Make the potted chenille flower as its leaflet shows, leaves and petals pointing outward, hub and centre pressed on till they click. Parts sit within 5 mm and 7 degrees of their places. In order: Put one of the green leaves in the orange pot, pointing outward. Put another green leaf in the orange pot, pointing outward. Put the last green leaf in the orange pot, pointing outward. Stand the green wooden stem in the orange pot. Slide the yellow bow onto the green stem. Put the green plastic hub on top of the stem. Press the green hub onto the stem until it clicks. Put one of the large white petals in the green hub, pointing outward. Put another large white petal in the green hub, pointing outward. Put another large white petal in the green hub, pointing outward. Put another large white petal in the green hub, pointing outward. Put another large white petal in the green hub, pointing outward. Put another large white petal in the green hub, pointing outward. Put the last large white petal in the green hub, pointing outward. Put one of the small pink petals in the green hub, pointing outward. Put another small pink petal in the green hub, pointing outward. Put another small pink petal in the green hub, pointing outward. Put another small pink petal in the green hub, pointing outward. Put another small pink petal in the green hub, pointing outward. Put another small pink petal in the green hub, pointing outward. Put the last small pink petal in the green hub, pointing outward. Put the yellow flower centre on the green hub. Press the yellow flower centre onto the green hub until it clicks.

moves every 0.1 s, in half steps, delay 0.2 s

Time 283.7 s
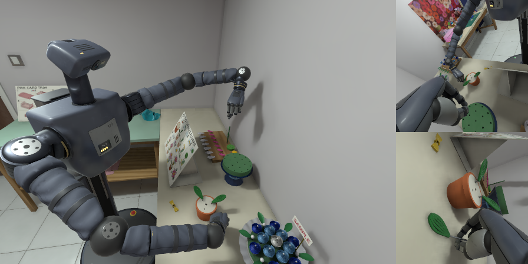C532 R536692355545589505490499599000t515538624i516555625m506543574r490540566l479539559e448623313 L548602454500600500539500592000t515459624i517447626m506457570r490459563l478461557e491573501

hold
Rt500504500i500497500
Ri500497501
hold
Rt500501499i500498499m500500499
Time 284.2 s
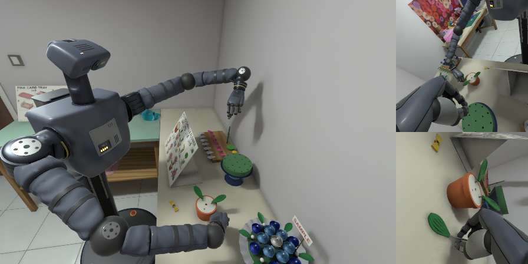C532 R536692355545589505490499599000t515539624i516555625m506543575r490540566l479539560e448623313 L548602454500600500539500592000t515459624i517447626m506457570r490459563l478461557e491573501

Rt500504498i501495497m500500497r500500497l500500498
hold
Rt501506499i501494499m500500497r500500497l500500497
Rm500500497r500500497
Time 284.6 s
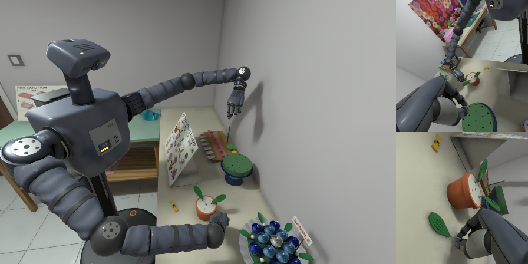C532 R536692355545589505490499599000t515540624i516554625m506544573r490540565l479539559e448623313 L548602454500600500539500592000t515459624i517447626m506457570r490459563l478461557e491573501

Ri501494499m500500497r500500497l500500498
Ri501494498m500500497l500501498
Rt501506498m500500497r500501498
Rt501505498i501496498m500500499
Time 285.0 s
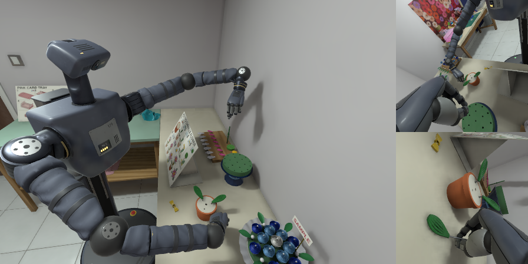C532 R536692355545589505490499599000t515540624i516554626m506544569r490540561l479539556e448623313 L548602454500600500539500592000t515459624i517447626m506457570r490459563l478461557e491573501

Rt500502500i500499500m500500501r500500501l500499500
Rt500499500i500501500m500500502l500499501
Rt500497500i500502500
Rt500496500i500503500
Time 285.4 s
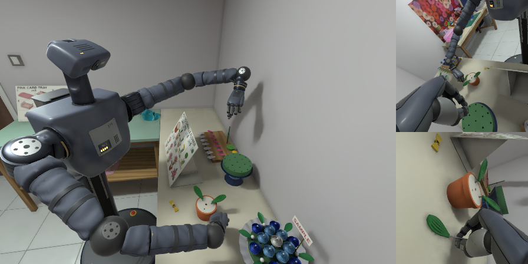C532 R536692355545589505490499599000t515540625i516555626m506544568r490540561l478540555e448623313 L548602454500600500539500592000t515459624i517447626m506457570r490459563l478461557e491573501

Rt500495500i499504500
Rt500495500i499506500m500500502r500500502l500500502
hold
Rm500500502r500500502
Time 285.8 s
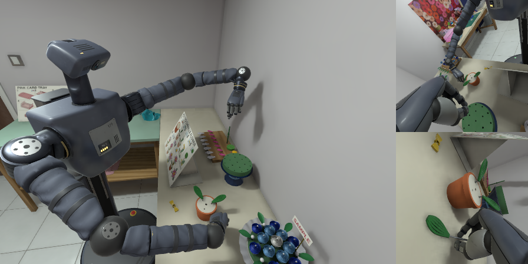C532 R536692355545589505490499599001t515535625i516558626m507544569r490540562l478539556e448623313 L548602454500600500539500592000t515459624i517447626m506457570r490459563l478461557e491573501

Ri500501500m500500502r500500502l501500502
Rm500500502r500500502
R498498500m500500502
Rr500500501l500500501
R498498498
hold
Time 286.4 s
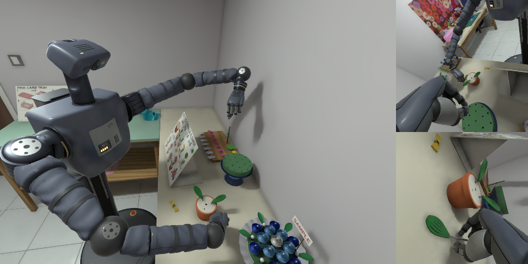C532 R536692355545589505490499599005t515533624i516561626m507544573r490540565l479539559e448623312 L548602454500600500539500592000t515459624i517447626m506457570r490459563l478461557e491573501

hold
hold
Rt500503499i500496499
Rt501507498i501492498m500500498r500500498l500500498
Rt500502499i500498499m500500501r499500500l501500500
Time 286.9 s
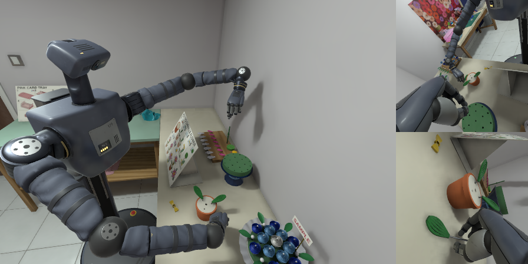C532 R536692354545589505490499599005t515533624i516561626m507544574r490540566l479539560e448623312 L548602454500600500539500592000t515459624i517447626m506457570r490459563l478461557e491573501

Rt500504499i500496499m500500499r500500499l500500499
Rt500503499i500497499m500500497r500500497l500500497
Rl501500497
Rm500500497r500500497
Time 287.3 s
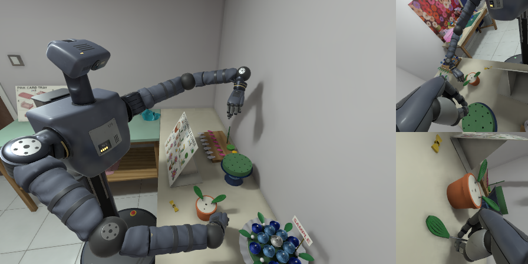C532 R536692354545589505490499599000t515537623i516556624m507544573r490540565l479539559e448623312 L548602454500600500539500592000t515459624i517447626m506457570r490459563l478461557e491573501

Rm500500497r500500497l501501498
Rm500500497l500500498
Rm500500497r500501497l500500498
Rt500502500m500500497l500501498
hold
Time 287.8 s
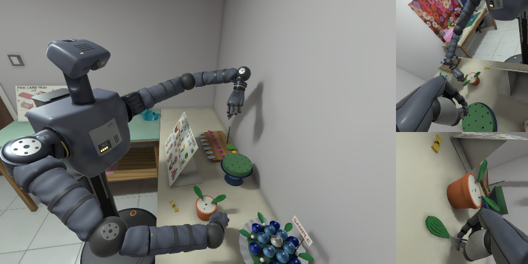C532 R536692354545589505490499599000t516538623i516555624m507544568r490540560l479540554e448623312 L548602454500600500539500592000t515459624i517447626m506457570r490459563l478461557e491573501

Rm500501498r499501499
Rt500503499i500497499l500501499
Rr499501499
Rr500501499
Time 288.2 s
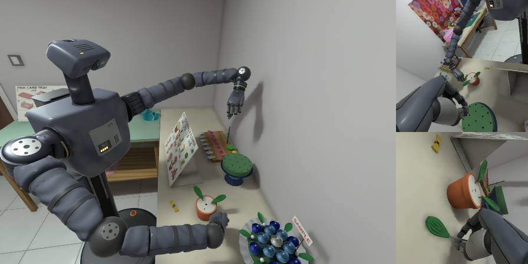C532 R536692354545589505490499599000t515538623i516555624m507545565r490541558l479541553e448623312 L548602454500600500539500592000t515459624i517447626m506457570r490459563l478461557e491573501

hold
hold
R500498500
hold
R500496500
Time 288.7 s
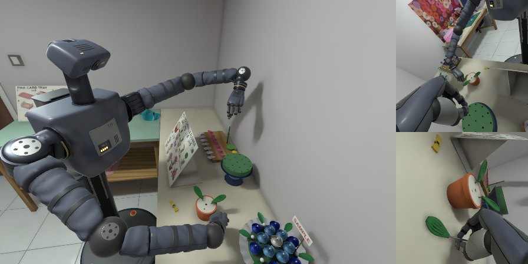C532 R536692354545589505490499599000t515539623i516554624m507545565r490542557l478541552e448623312 L548602454500600500539500592000t515459624i517447626m506457570r490459563l478461557e491573501

R498496500
hold
hold
hold
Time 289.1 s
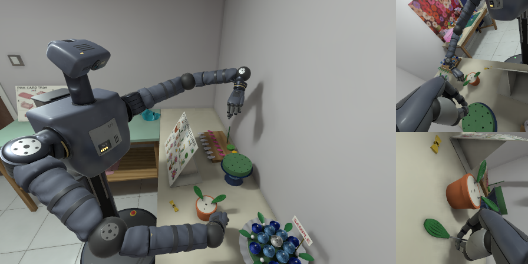C532 R536691355545589505490499599000t515539623i516554624m507545565r490542557l478541552e448622311 L548602454500600500539500592000t515459624i517447626m506457570r490459563l478461557e491573501

R500490500
R496482498
R490472499
R486466499
R482462498e488472463
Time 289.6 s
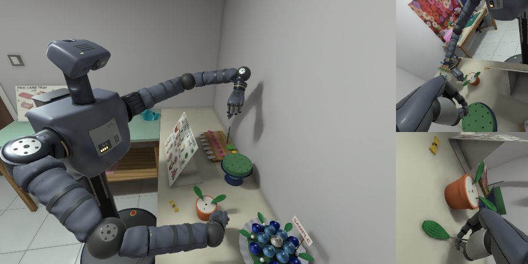C532 R536690355545589505490499599000t515539623i516554624m507545565r490542557l478541552e447621310 L548602454500600500539500592000t515459624i517447626m506457570r490459563l478461557e491573501

R480466498
R486480497 Lt500497500i500504499
Rt501503499
hold
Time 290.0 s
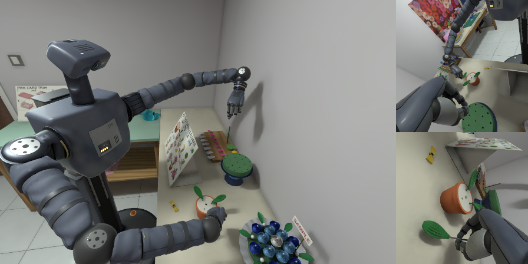C532 R532682354545589505490499599000t515539623i516554624m507545565r490542557l478541552e445616303 L548602454500600500539500592000t515459624i517447626m506457570r490459563l478461557e491573501

hold
R500478500500504504500
R500452498501510510500
R500426496502514518500
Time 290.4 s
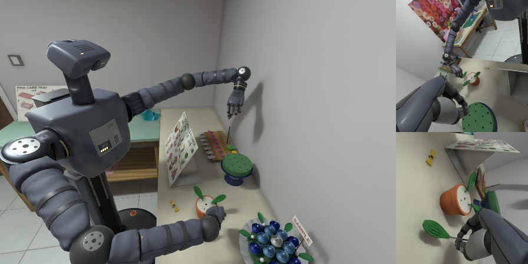C532 R531681354545589505490499599000t516539623i516554624m507545565r490542557l478541552e444616302 L548602454500600500539500592000t515459625i517448626m506457570r490459563l478461557e491573501

R497412492505518526500e513440493
R496406484507526533500e507434491
R491412475512530537500e503442490
R486428463516532539500 Li501503499
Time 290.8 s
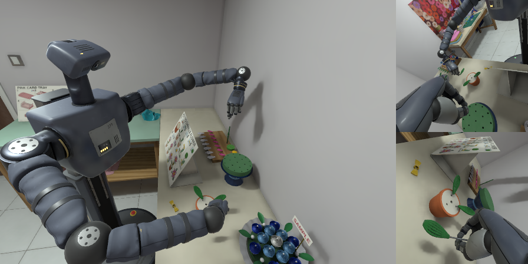C532 R531667353534594503500497600000t516539623i516554624m507545565r490542557l478541552e446606300 L548602454500600500539500592000t515459625i517448626m506457570r490459563l478461557e491573501

R481446454518536540500
R476468446522538540500
R474486442524538538500
R474500440526538536500
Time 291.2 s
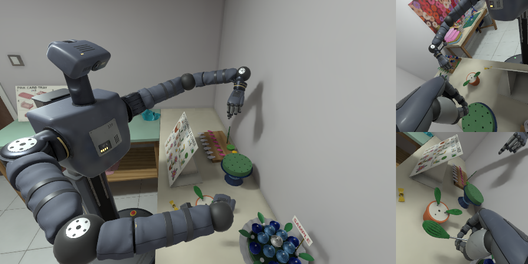C532 R527651346507599508527490596000t516539623i516554624m507545565r490542557l478541552e445597297 L548602454500600500539500592000t515459624i517447626m506457570r490459563l478461557e491573501

R474510442530538533500
R477520448531540531500e467524471
R479530456531540529500
R484538463531538525500e466548481
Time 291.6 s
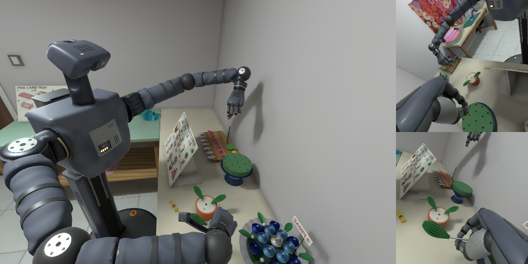C532 R521650334486594530557483581000t516539623i516554624m507545565r490542557l478541552e439600290 L548602454500600500539500592000t515459624i518447626m506457570r490459563l478461557e491573501

R487544473531536523500e465560488
R492542483526530517500e467552493
R495534490519522510500e476544498
R498520498511512505500
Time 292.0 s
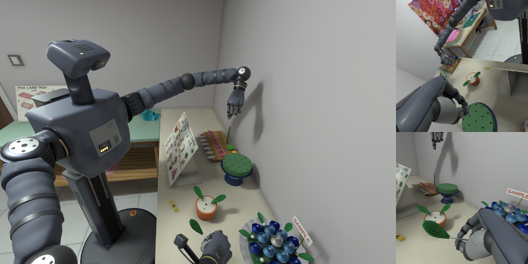C532 R517657327480581556581481556000t516539623i516554624m507545565r490542557l478541552e431610286 L548602454500600500539500592000t515459624i518447626m506457570r490459563l478461557e491573501

hold
hold
R500498500500500500500
R500500500 L498500496
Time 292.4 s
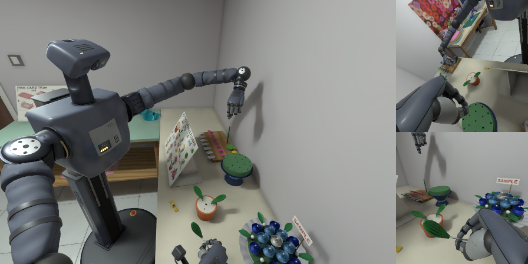C532 R516662326483574565587481545000t516539623i516554624m507545565r490542557l478541552e428616286 L548602454500600500539500592000t515459624i518447626m506457570r490459563l478461557e491573501

L486498477498496500500t500502499i499498500m500500501
L473496455496492498500t500511500i498489501m500500503r500500502l501500502
L461496432494490497500t500517500i498484500m500500504r500501503l500500502
L449496415489488495500r500500502
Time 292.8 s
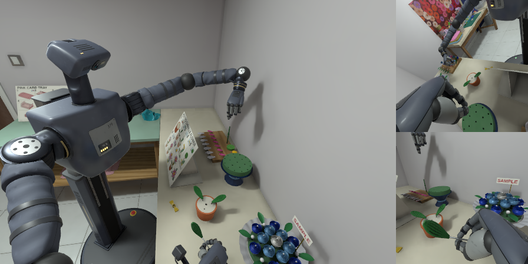C532 R516662326483574565587481545000t516539623i516554624m507545565r490542557l478541552e428616286 L547602452500600499538501592000t515459624i517447626m506457570r490459563l478461557e490573502

L444498405489486493500i499492499r500500502l500500501e482504522
L446500405489486493500r500500501e486500516
L446500405489486495500e495502507
L446502407489484495500t500499500e498500502
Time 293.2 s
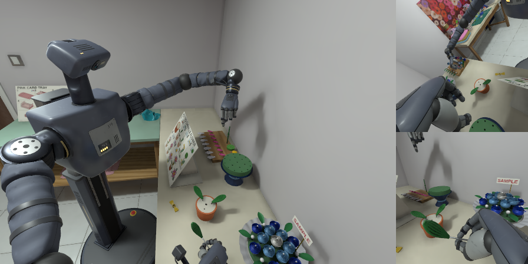C532 R516662326483574565587481545000t516539623i516554624m507545565r490542557l478541552e428616286 L537601434504600494530505595016t515475624i515432626m506457574r490459565l478461559e487575506

L446504405487484493500e500494498
L446506405487484491500e503492494
L446506405489484491500e510484483
L446508405489484491500e515480474
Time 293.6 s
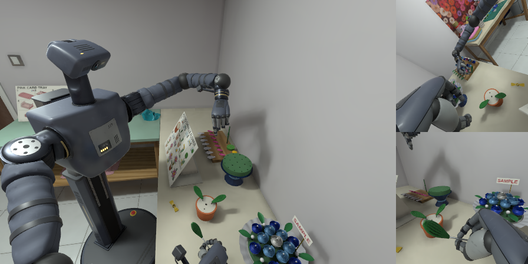C532 R516662326483574565587481545000t516539623i516554624m507545565r490542557l478541552e428616286 L527601416509599488521510597017t515476624i515431625m506457574r490460566l478461559e486574506

L448512405489484489500e519474466
L448514405489482489500e522466456
L448516405489482487500e522456443
L448518405488482485500e527456429
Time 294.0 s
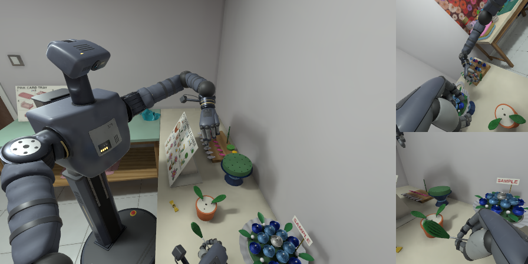C532 R516662326483574565587481545000t516539623i516554624m507545565r490542557l478541552e428616286 L516603395517597482510516598016t515475624i515431625m506457574r490460566l479461559e490570501

Ri500498500 L448522405488480485500e533464412
L450528407488478485500e537478396
L452536406488478483500e542500377
Ri501497499 L454540406488476481500e542520359
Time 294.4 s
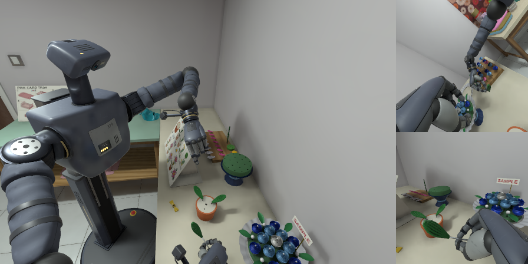C532 R516662326483574565587481545000t516539623i516554624m507545565r490542557l478541552e428616286 L505607375529593478498523597016t515475624i515431625m506457574r490460566l479461559e496561486

L457546410490474477500
L461554414489474475500
Rt500503499i500497499 L468568421491472473500e496548329
L475582434493470471500e479556335
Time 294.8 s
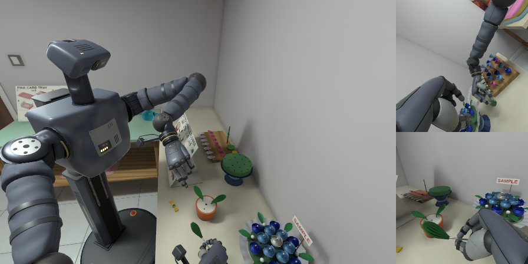C532 R516662326483574565587481545000t516539623i517554624m507545564r490542557l478541552e428616286 L494616352548585479484532593016t515475624i515431625m506457574r490460566l479461559e504563455

L485590453497470470500e467568355
L499590470499474472500e469584393
L516572484500484480500e487582451
L528548495499492492500
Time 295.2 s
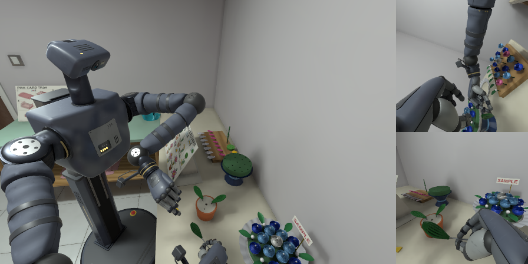C532 R516662326483574565587480545000t516539623i516554624m507545564r490542557l478541552e428616286 L489633338568573487472541587016t515475624i515431625m506457574r490460566l479461559e500576421

L522522502500498498500
L508506503
hold
hold
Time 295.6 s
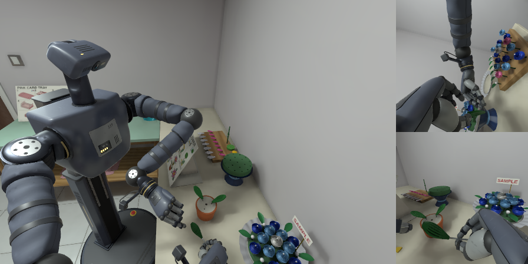C532 R516662326483574565587481545000t515539623i516554624m507545564r490542557l478541552e428616286 L494644336575566493469544584016t515475624i515431625m506457574r490460566l479461559e499588415

L514512501496498500500
L530526501492496501500
L536534502492494501500e508540517
L536534500494496501500e508552523
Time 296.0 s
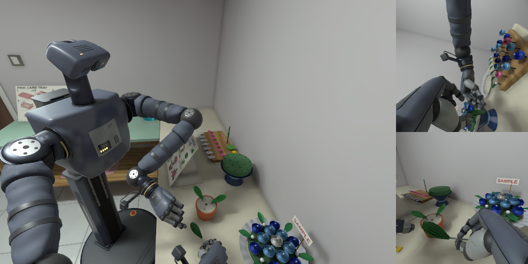C532 R516662326483574565587480545000t515539623i516554624m507545564r490542557l478541552e428616286 L495645336575566492469545584016t515475624i515431625m506457574r490460566l479461559e499588416

L530528499496498500500e506544521
L522520500498498500500e504532516
L510510499e501516506
hold
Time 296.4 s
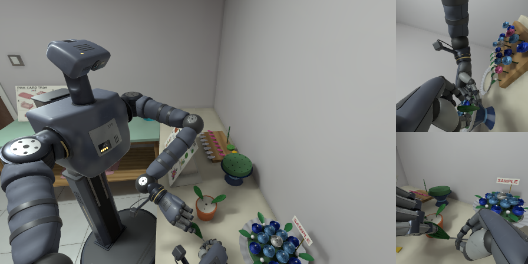C532 R516662326483574565587481545000t515539623i516554624m507545564r490542557l478541552e428616286 L502652336575566492466549580016t515475624i515431625m506457574r490460566l479461559e501597420

R500498500
hold
hold
L500500500500500496500
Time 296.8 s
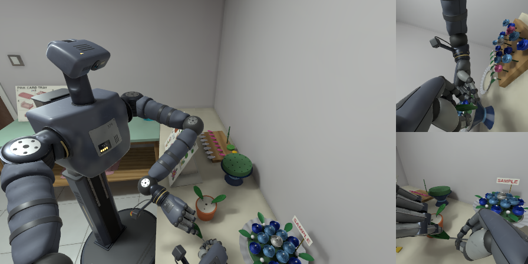C532 R516662326483574565587481545000t515539623i516554624m507545564r490542557l478541552e428616286 L504653336575566492466549580016t515475624i515431625m506457574r490460566l479461559e501599421

L500502500501500494500
L498504498503500492500
L500506498503498492500e495518494
L502508498503498492500
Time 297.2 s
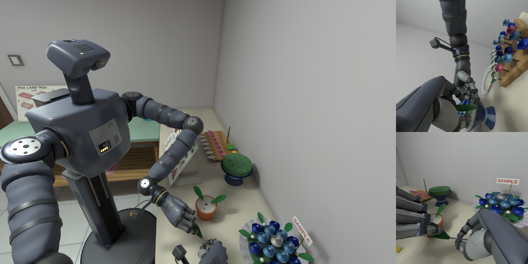C532 R516662326483574565587481545000t515539623i516554624m507545564r490542557l478541552e428616286 L504653336576565492467550580016t515475624i515431625m506457574r490460566l479461559e501600420

L504508500503500492500e498518502
L506508499e498516504
L508508499502500496500
L506504499
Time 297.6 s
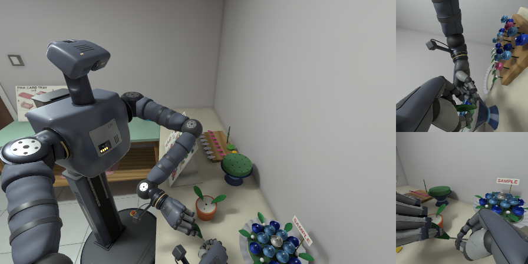C532 R516662326483574565587480545000t515539623i516554624m507545564r490542557l478541552e428616286 L504654335580560494469549581016t515475624i515431625m506457574r490460566l479461559e500603419

Rt501503500 L502502500500500500500
hold
hold
Rt500504499i500496499 Lt501496500i500503500
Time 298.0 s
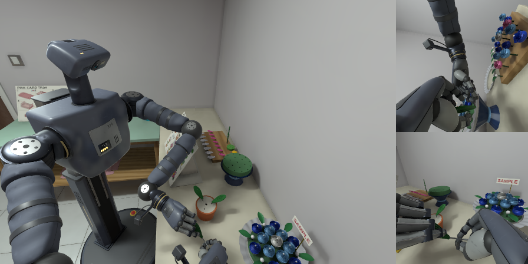C532 R516662326483574565587481545000t516539623i516554624m507545564r490542557l478541552e428616286 L506655335581558494470549582016t515475624i515431625m506457574r490460566l479461559e500604419

Lt500495500
Ri501496499 Li500504500
Rt501504499 Lt500496500i500504500
Ri501495499 Lt500496500i500504500
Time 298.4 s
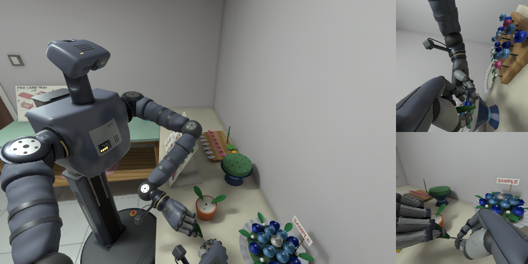C532 R516662326483574565587481545000t516539623i516554625m507545564r490542557l478541552e428616286 L506655335581558494470549582014t515473624i515432625m506457574r490460566l479461559e500604419

Lt500496500i500504500
Rt500505498 Lt500496500i500504500
Lt500496500i500504500
Lt500496500i500504500
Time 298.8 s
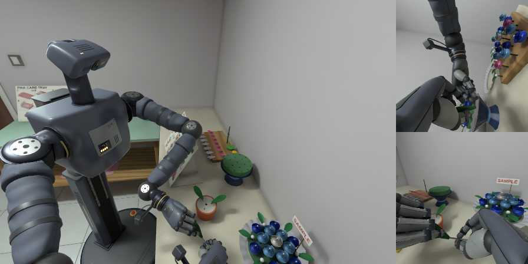C532 R516662326483574565587481545000t516539624i517554625m507545564r490542557l478541552e428616286 L506655335581558494470549582006t515468624i516436626m506457574r490460566l479461559e500604419

Lt500496500i501504500
Lt500496500i501504500
Lt500496500i501504500
Lt500501500i500505500
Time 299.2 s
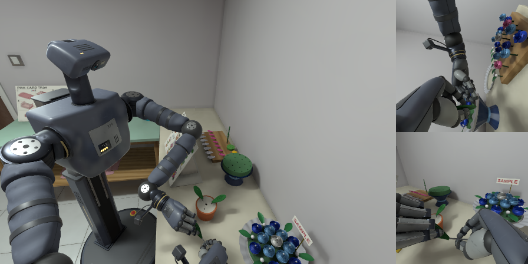C532 R516662326483574565587481545000t515540623i517554625m507545564r490542557l478541552e428616286 L506655335581558494470549582000t515463624i516442626m506457574r490460566l479461559e500604419

Lt500496498i500504498m500500499r500500499
Lm500500497r500500497l500500498
Lt501491498i501504498
Lt501493499i501506499m500500497r500500497l501500497
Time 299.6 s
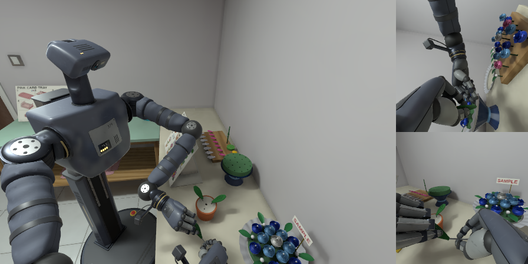C532 R516662326483574565587481545000t515540623i517554625m507545564r490542557l478541552e428616286 L505655335581558494470549582000t515463625i516445626m506457574r490460566l479461559e500604419

Lm500500497r500500497l501499498
Lr500499498
Rt501503500i500496499
Rt500501500i500499500
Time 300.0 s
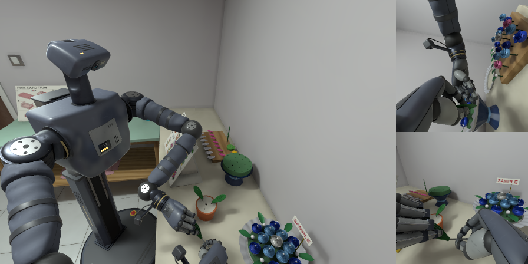C532 R516662326483574565587481545000t515540623i517554625m507545564r490542557l478541552e428616286 L506655335581558494470549582000t515461625i516444626m506457570r490460562l479460556e500604419

Rt500499500i500501500
Rt500498500i500502500
Rt500497499i500503499
Rt500496500i500504500
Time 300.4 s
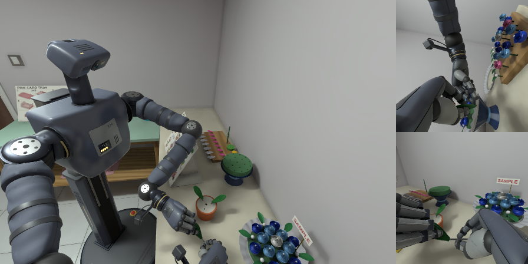C532 R516662326483574565587481545000t515539624i516555626m507545564r490542557l478541552e428616286 L506655335581558494470549582000t515461625i516445626m506457569r490459561l479460556e500604419

Rt500488500i499513500m500500502r500499504l500500502
Rt500489501m500497505l500500503
Rm500499504l500499504
Rr500500502l501498505
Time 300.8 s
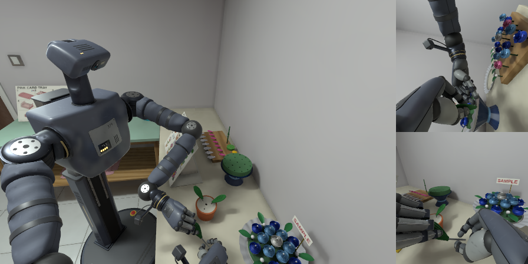C532 R516662326483574565587481545004t515533624i516560625m507545565r490542558l478541552e428616286 L506655335581558494470549582000t515461625i516445626m506457569r490459561l479460556e500604419

Rt500498500m499501505r500500502l501498503
Rr500500502l501499503
R500498498m500499504r500500502l500500502
R503490492m500500502r500500502
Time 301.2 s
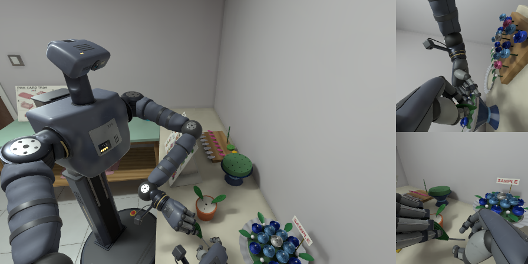C532 R516662326483574565587481545016t515525624i515569625m507544570r490541562l479539558e428616286 L506655335581558494470549582000t515461625i516445626m506457569r490459561l479460556e500604419

R504478483r500500502
R505470475
R507466471r500499501
R507468473r500499501
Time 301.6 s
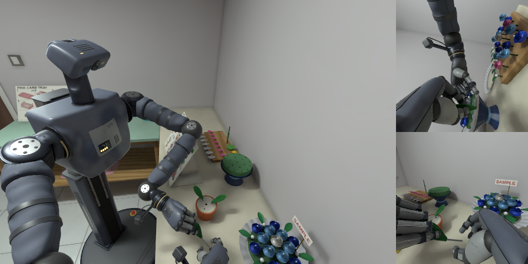C532 R517659324483574565587480545017t515524624i516569625m506543574r490541565l479539560e428615286 L506655335581558494470549582000t515461625i516445626m506457569r490459561l479460556e500604419

R506476479
R503486490
R502494498
hold
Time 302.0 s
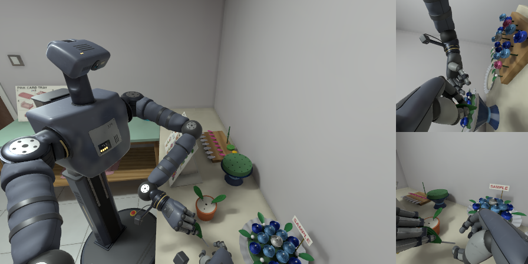C532 R518653318483574565587481545017t515524624i516569625m506543574r490540566l479539560e430612286 L506655335581558494470549582000t515461625i516445626m506457569r490459561l479460556e500604419

R500500500
L500498502
L503496514503504506500
L509494527505508514500
L514492543511514525500
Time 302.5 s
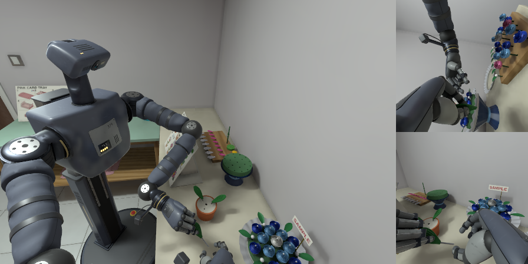C532 R518652318483574565587481545017t515524624i516569625m506543574r490540566l479539560e430611286 L506655335581558494470549582000t515461625i516445626m506457569r490459561l479460556e500604420

L520490556517520532500e534446593
L521490564526526538500e529426602
Re500502500 L521492564534530539500e518416597
L518496556540532536500e506412576
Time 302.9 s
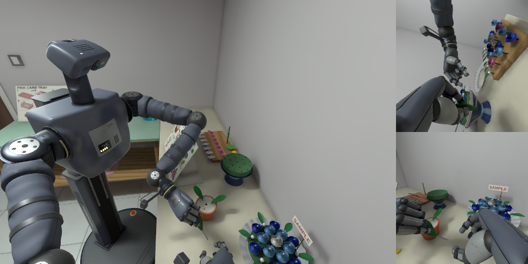C532 R518652318483574565587481545017t515524624i516569625m506543574r490540566l479539560e430611286 L508655344569572492472537588000t515461625i516445626m506457569r490459561l479460556e506597434

L515500549543532532500e494406541
L512504539545534528500
L511506533546534521500e485428488
L511508525550534515500e487454469
